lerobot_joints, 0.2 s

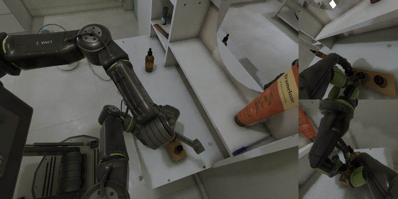R joints 86 -2 -117 92 -151 104 19, 551 16 39, 84 24 -48, 27 -96 0, 7, tips 15 33 123, 16 65 125, 7 45 62, -10 43 56, -22 41 51. L joints 95 1 -102 71 67 -101 121, 555 17 69, 0 0 -100, -60 -80 0, 15, tips 15 -29 124, 24 -59 126, 7 -59 125, -10 -40 63, -21 -39 56. Torso joints 278. Base. Camera 428 -161 594, 13 50 -86, 98 -19 4
{"right_j1.pos": 85.8, "right_j2.pos": -1.6, "right_j3.pos": -117.1, "right_j4.pos": 91.7, "right_j5.pos": -150.8, "right_j6.pos": 104.4, "right_j7.pos": 19.0, "right_grip.pos": 7, "right_thumb_x.pos": 15.4, "right_thumb_y.pos": 32.9, "right_thumb_z.pos": 123.0, "right_index_x.pos": 15.8, "right_index_y.pos": 64.8, "right_index_z.pos": 124.6, "right_middle_x.pos": 6.7, "right_middle_y.pos": 44.7, "right_middle_z.pos": 62.3, "right_ring_x.pos": -10.0, "right_ring_y.pos": 43.1, "right_ring_z.pos": 55.8, "right_little_x.pos": -21.8, "right_little_y.pos": 41.3, "right_little_z.pos": 51.1, "left_j1.pos": 94.9, "left_j2.pos": 0.9, "left_j3.pos": -101.6, "left_j4.pos": 71.0, "left_j5.pos": 67.2, "left_j6.pos": -100.9, "left_j7.pos": 121.4, "left_grip.pos": 16, "left_thumb_x.pos": 14.9, "left_thumb_y.pos": -29.4, "left_thumb_z.pos": 124.3, "left_index_x.pos": 23.8, "left_index_y.pos": -59.3, "left_index_z.pos": 125.6, "left_middle_x.pos": 6.8, "left_middle_y.pos": -59.5, "left_middle_z.pos": 125.3, "left_ring_x.pos": -9.6, "left_ring_y.pos": -40.2, "left_ring_z.pos": 62.8, "left_little_x.pos": -20.9, "left_little_y.pos": -39.3, "left_little_z.pos": 56.5, "t1.pos": 278.1, "forward.pos": 0.0, "left.pos": 0.0, "turn_left.pos": 0.0}

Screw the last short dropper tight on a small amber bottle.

{"right_j1.pos": 85.5, "right_j2.pos": -1.8, "right_j3.pos": -117.5, "right_j4.pos": 91.3, "right_j5.pos": -150.8, "right_j6.pos": 104.2, "right_j7.pos": 18.9, "right_grip.pos": 0, "right_thumb_x.pos": 17.3, "right_thumb_y.pos": 72.3, "right_thumb_z.pos": 101.5, "right_index_x.pos": 24.6, "right_index_y.pos": 18.9, "right_index_z.pos": 95.7, "right_middle_x.pos": 6.7, "right_middle_y.pos": 44.8, "right_middle_z.pos": 62.2, "right_ring_x.pos": -10.3, "right_ring_y.pos": 42.5, "right_ring_z.pos": 56.0, "right_little_x.pos": -21.3, "right_little_y.pos": 40.9, "right_little_z.pos": 51.4, "left_j1.pos": 96.7, "left_j2.pos": 7.9, "left_j3.pos": -103.4, "left_j4.pos": 82.4, "left_j5.pos": 62.8, "left_j6.pos": -89.9, "left_j7.pos": 108.6, "left_grip.pos": 1, "left_thumb_x.pos": 15.3, "left_thumb_y.pos": -38.0, "left_thumb_z.pos": 122.3, "left_index_x.pos": 22.7, "left_index_y.pos": -54.4, "left_index_z.pos": 124.2, "left_middle_x.pos": 6.6, "left_middle_y.pos": -56.6, "left_middle_z.pos": 124.4, "left_ring_x.pos": -9.7, "left_ring_y.pos": -40.2, "left_ring_z.pos": 60.7, "left_little_x.pos": -20.1, "left_little_y.pos": -39.3, "left_little_z.pos": 54.9, "t1.pos": 279.7, "forward.pos": 0.0, "left.pos": 0.0, "turn_left.pos": 0.0}
